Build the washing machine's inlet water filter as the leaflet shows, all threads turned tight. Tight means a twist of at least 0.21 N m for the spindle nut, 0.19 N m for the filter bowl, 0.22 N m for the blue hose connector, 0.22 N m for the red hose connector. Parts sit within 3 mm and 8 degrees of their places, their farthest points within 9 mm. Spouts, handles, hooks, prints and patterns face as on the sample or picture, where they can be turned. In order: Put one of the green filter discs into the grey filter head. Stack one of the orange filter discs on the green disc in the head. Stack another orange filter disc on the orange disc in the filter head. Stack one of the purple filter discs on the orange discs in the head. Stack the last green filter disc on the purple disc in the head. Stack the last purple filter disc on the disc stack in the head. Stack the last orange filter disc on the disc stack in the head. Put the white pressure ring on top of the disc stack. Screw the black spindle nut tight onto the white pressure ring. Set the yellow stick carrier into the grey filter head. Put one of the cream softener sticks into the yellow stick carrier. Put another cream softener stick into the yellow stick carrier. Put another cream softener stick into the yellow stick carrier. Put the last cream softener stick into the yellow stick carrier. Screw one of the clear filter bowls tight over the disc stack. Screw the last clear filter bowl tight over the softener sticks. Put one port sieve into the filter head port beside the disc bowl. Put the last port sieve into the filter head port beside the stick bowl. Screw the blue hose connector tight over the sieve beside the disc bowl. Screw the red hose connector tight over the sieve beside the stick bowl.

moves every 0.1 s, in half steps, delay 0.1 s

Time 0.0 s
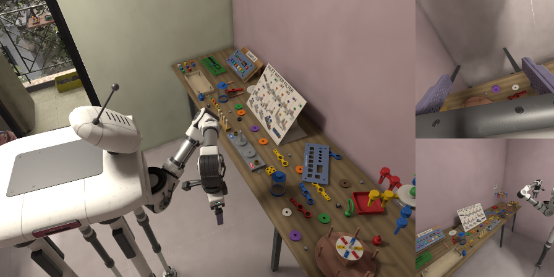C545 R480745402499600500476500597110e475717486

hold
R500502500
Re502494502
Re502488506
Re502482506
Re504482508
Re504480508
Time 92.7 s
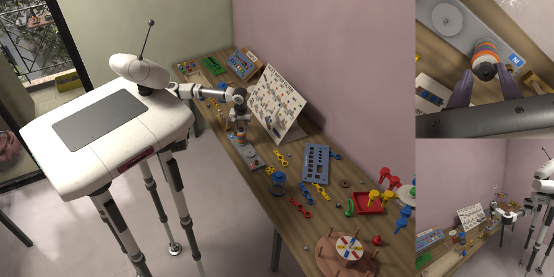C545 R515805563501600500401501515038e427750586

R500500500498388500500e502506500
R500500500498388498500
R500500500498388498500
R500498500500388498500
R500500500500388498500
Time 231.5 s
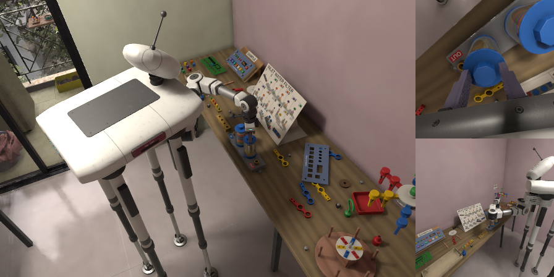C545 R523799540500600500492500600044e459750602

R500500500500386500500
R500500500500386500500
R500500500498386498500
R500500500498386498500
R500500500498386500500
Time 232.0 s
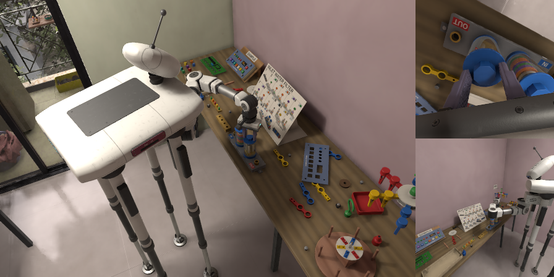C545 R523799540500600500408500540044e458747602

R500500500498386500500e498492500
R500500500498386500500
R500500500500386500500
R500500500500386500500
R500500500500386498500
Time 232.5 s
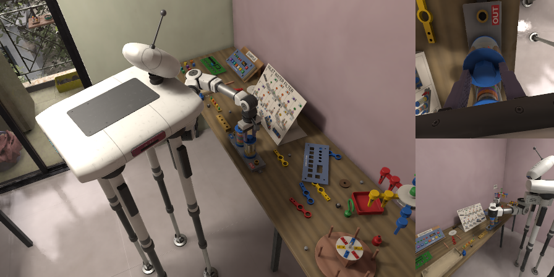C545 R523799540500600500421500439044e458743602

R500500500498386498500
R500500500498386500500e498492500
R500500500498386500500
R500500500498386500500
R500500500500386500500
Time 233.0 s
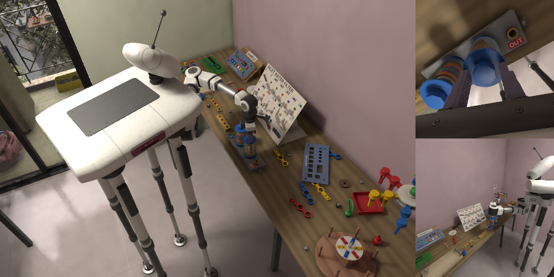C545 R523799540500600500516500401044e458739602

R500500500500386500500
R500500500500412498500
R500500500500458500500
R500500500500490500478
hold
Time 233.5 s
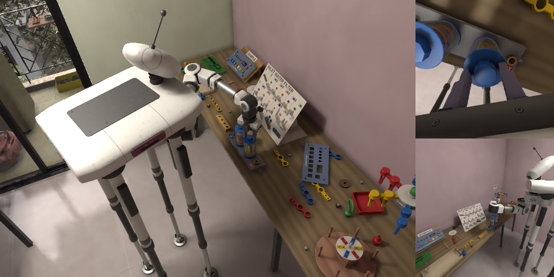C545 R523799540500600500584500445044e458735601

hold
hold
hold
hold
R500500500500524500500
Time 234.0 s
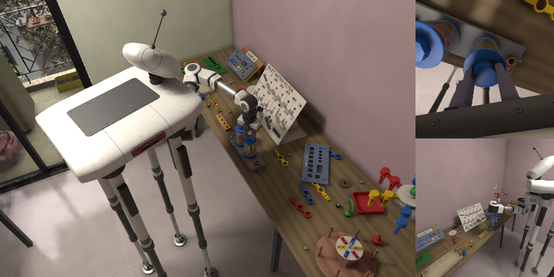C545 R523799540501600500584500445033e458735601

R500500500500566500500e500518502
R500500500500596502500
R500500500502604502500
R500500500502606500500
R500500500502606500500
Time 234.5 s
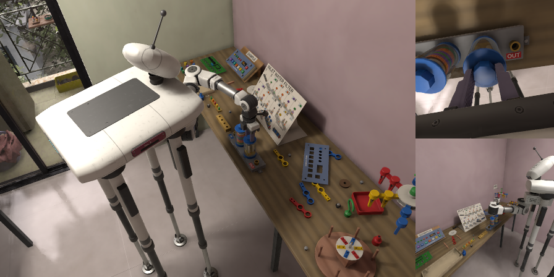C545 R523800540500600500536500407033e458738602

R500500500502606500500e506520500
R500500500502608500500
R500500500502608500500
R500500500504606500500
R500500500504606500500
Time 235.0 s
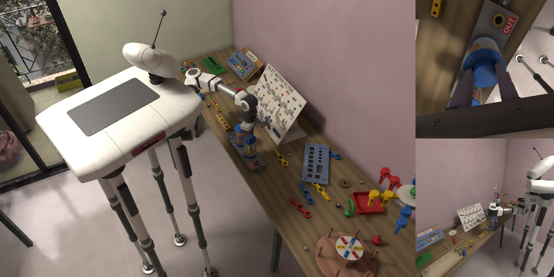C545 R523800540500600499441499420033e458743602

R500500500502606500500e502518502
R500500500502606498500
R500500500502606498500
R500500500502606498500
R500500500502606498500
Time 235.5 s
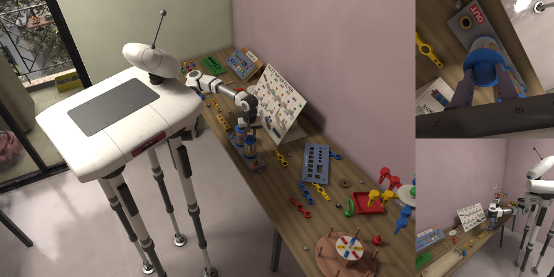C545 R523800540500600500400500506033e459746602

R500500500502608498500e500516500
R500500500502608500500
R500500500500598500500
R500500500500584500500
R500500500502574500500
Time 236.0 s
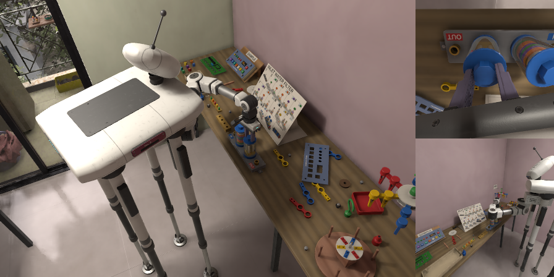C545 R524800540500600500449500586033e459749602

R498500500502572500500
R498500500500556500500
R500500500500528500500
hold
hold
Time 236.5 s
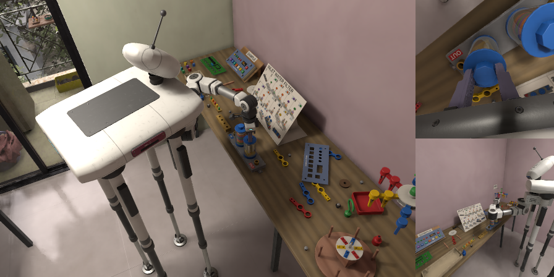C545 R523800540501600500498500600033e459750602

R500500500500520500500
R500500500500534500500
R500500500500526500500
hold
hold
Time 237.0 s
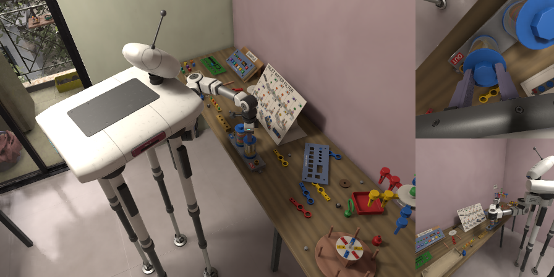C545 R523800540500600500513500599033e459750602

R500500500502504500511
hold
hold
hold
hold
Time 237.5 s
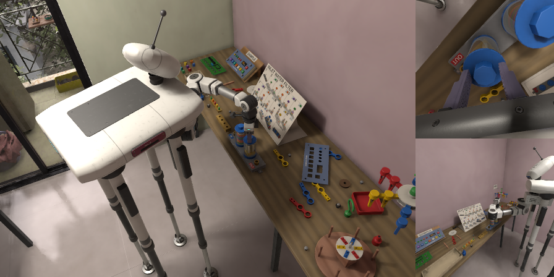C545 R523800540501600500514500599044e459750602

hold
R500496500
R500476500e504496500
R498452502500498500500
R492432518498484500500
R483426538498466498500e448428499
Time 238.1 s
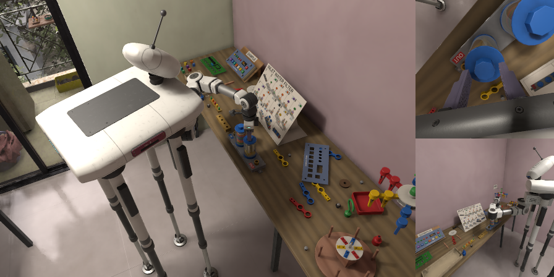C545 R523795540501600500514499599044e459748602

R470460565500440496500e408434500
R458502587500420496497
R455524599500412496500
R455526601502410496500
R455524599504410496500
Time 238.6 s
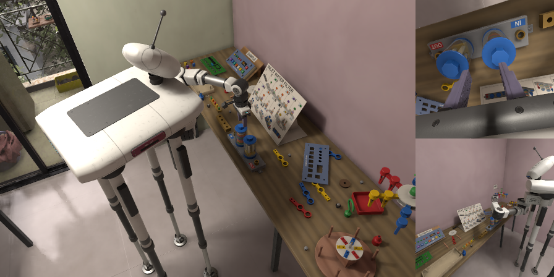C545 R515788559503600501457500590044e435739602

R453524599504410496496
R453526601506410498500
R453526601506410498500
R453524599506410498500
R453522599506410500500
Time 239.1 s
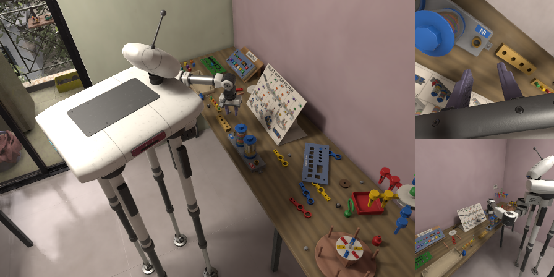C545 R502795586502600508403500526039e412740596

R451524599504410500500
R451524599504410502497
R450524597506410502500e488510494
R450524597506410504500
R450524595504410504500
